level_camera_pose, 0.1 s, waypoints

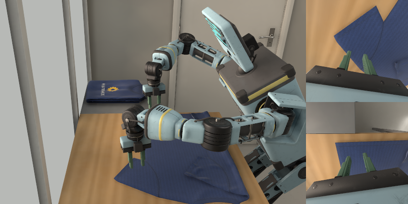R 31 802 1541, 5 100 -7, 95 -3 31, 36. L -40 799 1040, 6 100 -8, 95 -3 31, 36. Base. Camera 874, 1 45 89, 100 -3 0
R508701635505600493595497531036 L490700510506600492595497531036 B500500500

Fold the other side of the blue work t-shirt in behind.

R499706637501600500599499510036 L478706510503600496598498518036
